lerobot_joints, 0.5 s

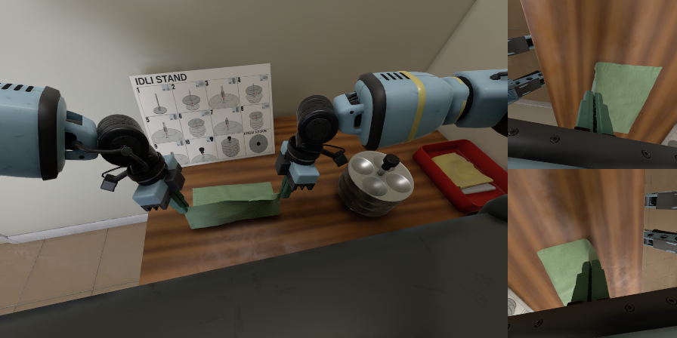R joints 114 44 -108 118 97 -67 -17, 385 -142 127, -14 20 -97, -99 2 14, 2. L joints 132 30 -130 113 -66 50 142, 395 114 128, -17 -20 -97, 97 -23 -12, 2. Torso joints 460. Base. Camera 153 -14 568, 58 -12 -80, -20 -98 0
{"right_j1.pos": 114.0, "right_j2.pos": 43.6, "right_j3.pos": -107.5, "right_j4.pos": 118.0, "right_j5.pos": 97.3, "right_j6.pos": -67.1, "right_j7.pos": -17.2, "right_grip.pos": 2, "left_j1.pos": 131.5, "left_j2.pos": 30.0, "left_j3.pos": -129.6, "left_j4.pos": 113.3, "left_j5.pos": -65.7, "left_j6.pos": 49.8, "left_j7.pos": 142.3, "left_grip.pos": 2, "t1.pos": 459.8, "forward.pos": 0.0, "left.pos": 0.0, "turn_left.pos": 0.0}

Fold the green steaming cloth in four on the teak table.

{"right_j1.pos": 110.9, "right_j2.pos": 37.8, "right_j3.pos": -107.6, "right_j4.pos": 103.0, "right_j5.pos": 105.2, "right_j6.pos": -70.5, "right_j7.pos": -26.9, "right_grip.pos": 3, "left_j1.pos": 124.2, "left_j2.pos": 26.8, "left_j3.pos": -126.5, "left_j4.pos": 97.8, "left_j5.pos": -57.7, "left_j6.pos": 57.5, "left_j7.pos": 132.3, "left_grip.pos": 0, "t1.pos": 460.0, "forward.pos": 0.0, "left.pos": 0.0, "turn_left.pos": 0.0}
